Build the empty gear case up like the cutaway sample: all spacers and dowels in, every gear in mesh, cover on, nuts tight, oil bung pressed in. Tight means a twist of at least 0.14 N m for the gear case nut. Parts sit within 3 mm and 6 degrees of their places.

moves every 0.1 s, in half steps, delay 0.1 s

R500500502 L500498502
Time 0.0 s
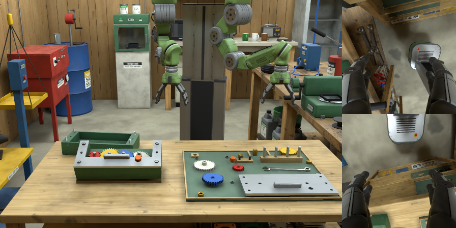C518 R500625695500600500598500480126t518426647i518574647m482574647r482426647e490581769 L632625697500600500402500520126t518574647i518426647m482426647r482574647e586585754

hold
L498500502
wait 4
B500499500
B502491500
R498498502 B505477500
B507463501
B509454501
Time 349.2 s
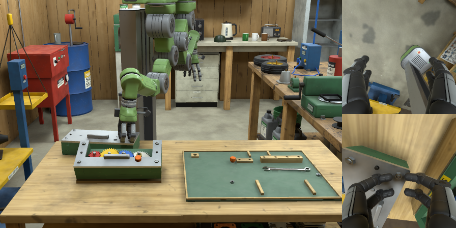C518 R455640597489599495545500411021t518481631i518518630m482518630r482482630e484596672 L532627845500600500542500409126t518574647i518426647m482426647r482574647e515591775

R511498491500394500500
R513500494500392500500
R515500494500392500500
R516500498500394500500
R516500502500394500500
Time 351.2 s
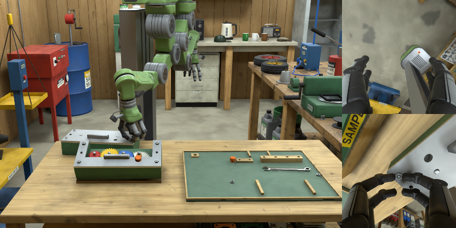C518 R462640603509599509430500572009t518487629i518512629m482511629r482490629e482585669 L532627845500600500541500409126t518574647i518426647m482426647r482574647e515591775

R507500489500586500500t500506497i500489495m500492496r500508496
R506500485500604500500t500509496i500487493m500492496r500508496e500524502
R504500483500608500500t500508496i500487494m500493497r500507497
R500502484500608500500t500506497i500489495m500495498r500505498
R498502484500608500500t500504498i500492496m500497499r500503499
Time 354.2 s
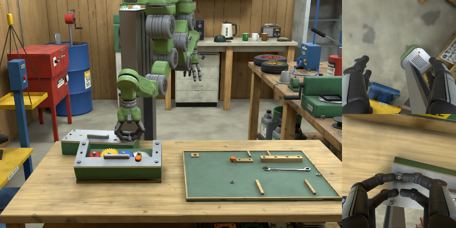C518 R458640604498599512401500485011t519487630i518513630m482509629r482491629e482598667 L532627845500600500542500409126t518574647i518426647m482426647r482574647e515591775

Rt500496500i500505500m500507500r500493500
Ri500504500m500506501r500493501
hold
Ri500501501r500497501
Rm500501501
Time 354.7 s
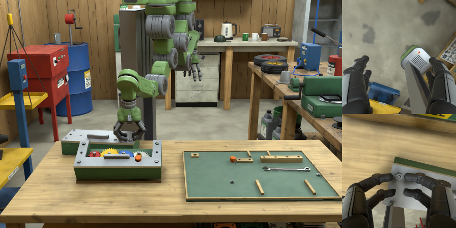C518 R458640604498599512401500484020t519482630i518518630m482517630r482483630e482598667 L532627845500600500542500409126t518574647i518426647m482426647r482574647e515591775

Rt500500501
hold
Rm500501500
hold
R498498500500492500500
R494498499500454500500
R488498497500414500500
R487498493500396500500e503490510
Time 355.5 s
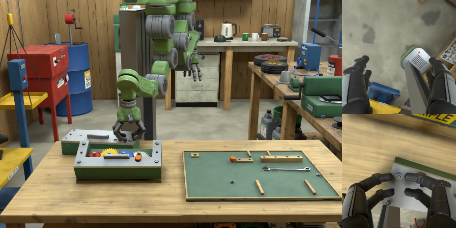C518 R457640604496599512405500470021t519481631i518519631m482519631r482482630e482598667 L532627845500600500542500409126t518574647i518426647m482426647r482574647e515591775

R489498491500392500500e505488511 Le500500500
R490500487500392500500
R492500487500394500500
R496498484500394500500
R500500484500392500500
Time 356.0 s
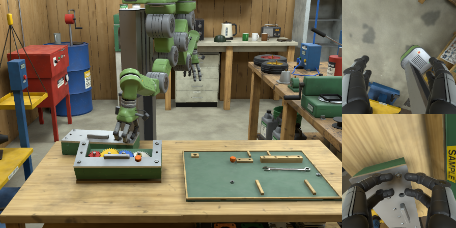C518 R454639600488599503476500403021t519481631i518519631m482519631r482482630e483596670 L532627845500600500542500409126t518574647i518426647m482426647r482574647e515591775

R504500485500392500500
R507498487498392500500
R509500489498394500500
R511500491500392500500
R513500494500392500500
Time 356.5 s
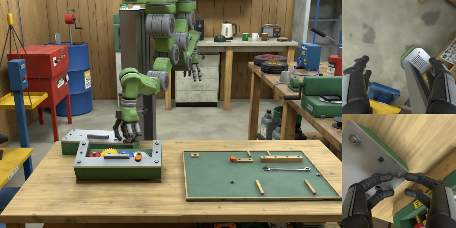C518 R456639595492599490577500437021t519481631i518519631m482519631r482482630e484594673 L532627845500600500542500409126t518574647i518426647m482426647r482574647e515591775

R515498494500392500500
R516500498500392500500
R516500502500394500500
R515500506500394500500
R515500508500392500500
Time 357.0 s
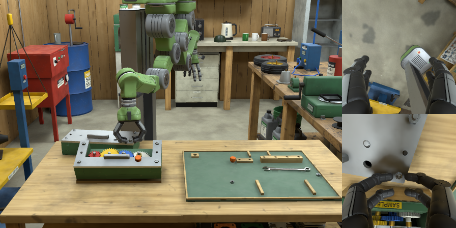C518 R460640595504599489594500534021t519481631i518519631m482519631r482482630e484591673 L532627845500600500542500409126t518574647i518426647m482426647r482574647e515591775

R513500511500392500500
R510498513500392500500e497496490
R506498515500392500500e495500491
R504500516500392500500e497496490
R502500516500392500500e497494490
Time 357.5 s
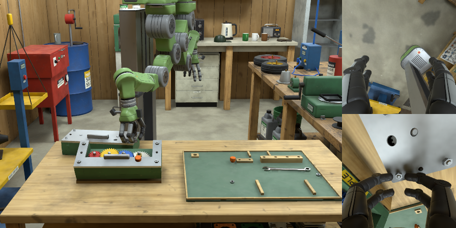C518 R463640598511599496530500595021t519481631i518519631m482519631r482482630e483589671 L532627845500600500542500409126t518574647i518426647m482426647r482574647e515592775

R498500516500392500500t500503500i500497500m500497500r500502501
R494500517500390500500t500505500i500495500m500495500r500505501e497492490
R494500515500398500500t500505500i500495500m500495500r500505500
R495498507500438500500t500504500i500495500m500495500r500505500
R498498502502478500500t500499499i500498499m500498499r500502499
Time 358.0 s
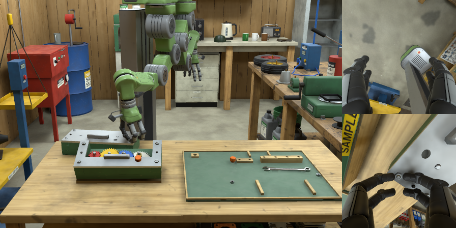C518 R462640603509599508431500572012t519486631i518514631m482514631r482486631e482586669 L532627845500600500542500409126t518574647i518426647m482426647r482574647e515592775

Rt500502497i500494496m500495496r500506496
R500500500500508500500t500506495i500489493m500490493r500511493
R504500496500546500500t500508495i500487492m500488493r500512492
R507500489500584500500t500505498i500490495m500494498r500506497
R507500487500602500500t500508497i500487494m500493499r500507498
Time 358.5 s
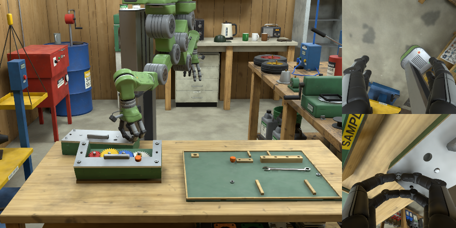C518 R463640602511599507446500584008t519488629i518512629m482506626r482494626e482588669 L532627845500600500542500409126t518574647i518426647m482426647r482574647e515592775

R504500485500604500500i500486493m500493498r500507497
R500502484500604500500i500488494m500495498r500506497
R498502484500604500500t500505498i500491495m500498499r500503498
R494502487500604500500t500503499i500493497m500500501r500501500e503524506
R492502487500604500500t500502499i500494497m500501501r500500501e503520506
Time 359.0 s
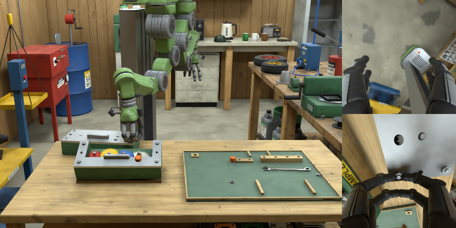C518 R463639598512599496531500595008t519488630i518512630m482506627r482494628e482595670 L532627845500600500542500409126t518574647i518426647m482426647r482574647e515592775

R489502489500606500500i500495498m500502501r500499501
R487502491500604500500t499501500i500496499m500502501r500499501
R485502494500604500500i500497499r500498501
R485502496500604500500m500502501
R484502500500604500500
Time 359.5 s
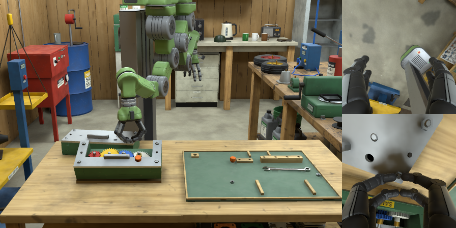C518 R460639595503599488597500525008t518488630i518512631m482509629r482493629e483601671 L532627845500600500542500409126t518574647i518426647m482426647r482574647e515592775

R484502502500604500500t501500500i500498499r500499500
R485502506500606500500r500499500
R485502508500606500500
R487502512500604500500
R489502513500604500500t500501500i500497499
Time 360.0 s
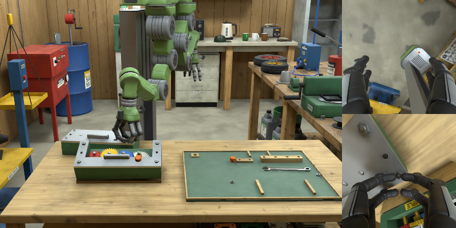C518 R455639596491599492566500425009t519487630i518512630m482510630r482491630e483605669 L532627845500600500542500409126t518574647i518426647m482426647r482574647e515592775

R494502515500604500500i500496498m500499499r500501499e499496494
R496502515500596500500i500496499e500488496
R497502510500560500500t500501500i500499500m500499500r500501500e500490498
Rt500499500i500501500m500501501r500499501e500496498
Ri500502500m500502501r500498501
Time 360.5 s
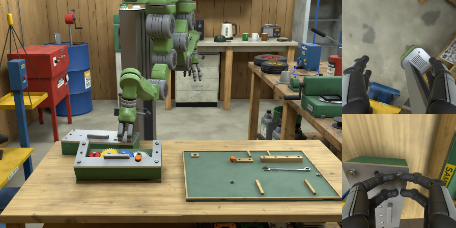C518 R454639599488599500496500400009t519487630i518512630m482509629r482492629e483604668 L532627845500600500541500409126t518574647i518426647m482426647r482574647e515592775

R500502500500500500500t500497500i500503500m500503500r500497500
Rt500497500i500503500m500504500r500496500
Rt500495500i500505500m500507500r500493500
R500498502t500497500r500493500
Rm500504501r500495501
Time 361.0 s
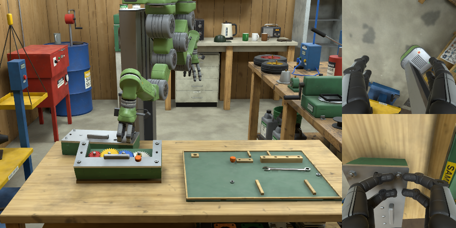C518 R454640599488599500495500400017t519483630i518516630m482514630r482487630e483604668 L532627845500600500541500409126t518574647i518426647m482426647r482574647e515592775

hold
hold
Rm500501500
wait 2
R500498498500482500500
R500498496500466502500t500503501i500497500m500497500r500503500
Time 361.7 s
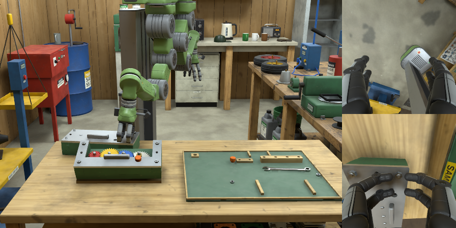C518 R454640599488599500501500400021t519482630i518519630m482518630r482482631e483604668 L532627845500600500542500409126t518574647i518426647m482426647r482574647e515592775

R500500498500476502500t500505501i500495500m500495500r500505500
R502500500500492500500r500505500
Rt499504500i500495500m500495500r500505500
Rt499503500i500495500m500495500r500505500
Rt500503500i500495500m500495500r500505500
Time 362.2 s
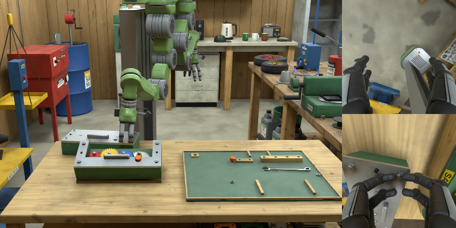C518 R454640599488599498512500401009t518487631i518513631m482512631r482489631e483604669 L532627845500600500542500409126t518574647i518426647m482426647r482574647e515592775

Rt500498499i500501500m500495500r500505500
Rm500495500r500505500
Ri500501499m500495500r500504500
Rt500505498i500493497m500496497r500505497
Rt500506498i500492497m500495496r500505496
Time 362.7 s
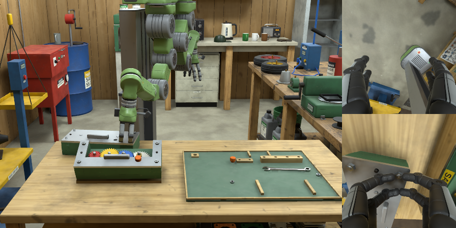C518 R454640599488599499512500401010t518487630i518512630m482507631r482494631e483604669 L532627845500600500542500409126t518574647i518426647m482426647r482574647e515592775

Rt500505499m500496497
R500500502500504500500
R498500504500522500500
R499502508500542500500
R501502508500552500500
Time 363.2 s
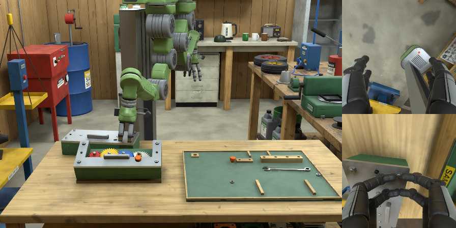C518 R454639600488599500495500400008t518488630i518512631m482506630r482494630e483604668 L532627845500600500542500409126t518574647i518426647m482426647r482574647e515592775

R501502508500554500500
R501502508500554500500
R503502508500554500500
R503502508502548500500
R503502506502542500500
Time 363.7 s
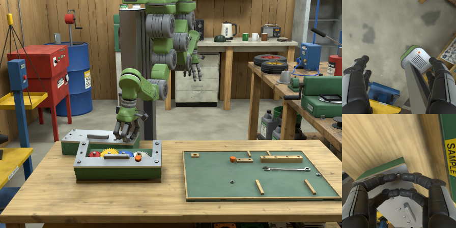C518 R455639602489599506452500412008t518488630i518512631m482506630r482494630e483604667 L532627845500600500542500409126t518574647i518426647m482426647r482574647e515592775

R503502506500540500500t500504498i500492496m500495497r500505497
R505502505500540500500t500505497i500491495r500506496
R505502505500538500500t500506496i500490495m500494496r500507496
R505502505500538500500
R507502505500540500500t500508496i500489494m500492495r500508495
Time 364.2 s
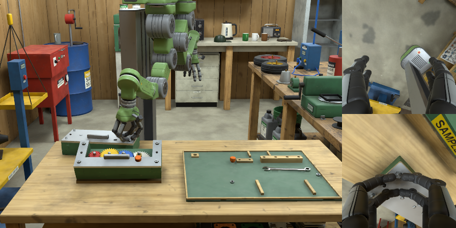C518 R456639603493599509421500439009t518487631i518512631m482506630r482495630e482600667 L532627845500600500541500409126t518574647i518426647m482426647r482574647e515592775

R506502503500538500500
R504502502502522500500t501509495i500487493m500491494r500510494
R502502502502508500500t501507496i500489494m500492495r500508495
Rt500502499i500496499m500497499r500503499
Rt500499500i500501500m500501500r500499500
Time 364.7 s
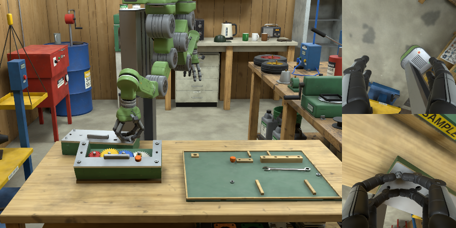C518 R457639604495599511411500454009t519487631i518512631m482506629r482495630e482599667 L532627845500600500542500409126t518574647i518426647m482426647r482574647e515592775

Rt500498500
Rt500497500i500502500m500502500r500498500
R500502500t499497500i500503500m500502499r500498499
Rt499495500i500506500m500507500r500493500
Rt500496500i500507500m500509500r500490500e503490506
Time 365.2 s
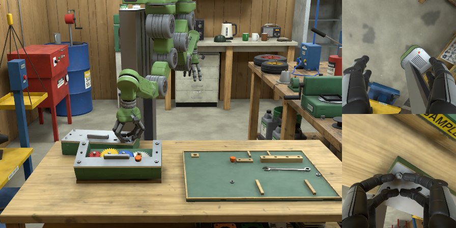C518 R457640604495599511411501454015t518484631i518515631m482509629r482492630e482599667 L532627845500600500542500409126t518574647i518426647m482426647r482574647e515592775

Rt501498500i500504500m500508501r500491501
Ri500501500m500505501
Ri500499500
hold
Ri500499500
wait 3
R496498498498466500500
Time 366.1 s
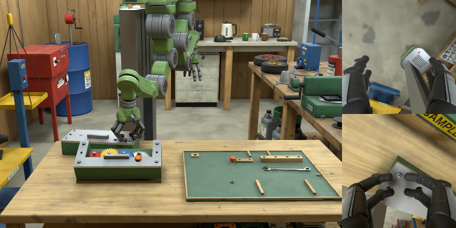C518 R457640604495599511411501454022t519481631i518519631m482518630r482482630e482598667 L532627845500600500542500409126t518574647i518426647m482426647r482574647e515592775

R491498495498432500500
R493500493500422500500
R493500491500428500500t500503500i500497500m500497500r500503500
R495500495500454500500t500505500i500495500m500495500r500505500
Rt500505500i500495500m500495500
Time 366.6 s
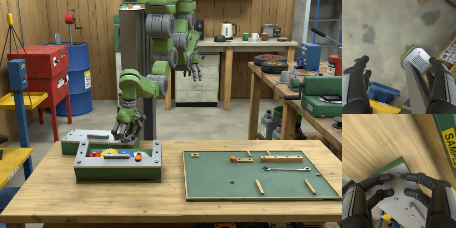C518 R455640602490599507448500415021t519482631i518518631m482518630r482482630e483599668 L532627845500600500542500409126t518574647i518426647m482426647r482574647e515592775

Rt500504500i500495500m500495500r500505500
Rt500503500i500495500m500495500r500505500
Rt500503500i500495500m500495500r500505500
Rt500498500i500500499m500495500r500505500
Ri500501499m500495500r500505500
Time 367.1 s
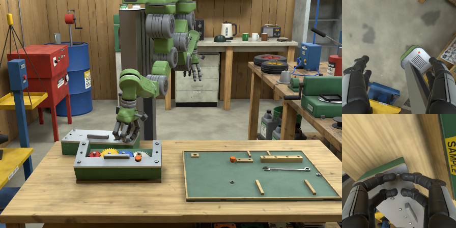C518 R454640601489599506453500411009t519487631i518512631m482510631r482490631e483599668 L532627845500600500542500409126t518574647i518426647m482426647r482574647e515592775

Rt500501499i500498499m500499500r500501500
Rt500509495i500486493m500490493r500510493
Rt500517489i500476484m500480483r500520483
Rt500517489i500474481m500478481r500522481
R500498502500502500500t500517488i500474480m500478482r500522482
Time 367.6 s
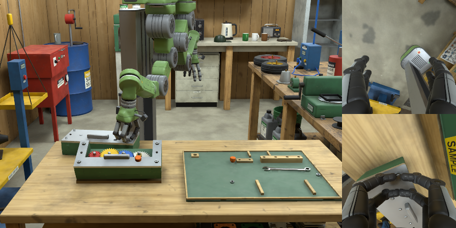C518 R454640601489599506453500412008t519488630i518511630m482506629r482494629e483599668 L532627845500600500541500409126t518574647i518426647m482426647r482574647e515592775

R502500502500512500500t499518487i500472479m500476481r500524481
R502500504500524500500t499518487i500471478
R502500504500530500500t500519486i500471477m500476481
R503500506500532500500i500470476r500524481
R503500506500532500500t501520486i500470475m500475480r500525480
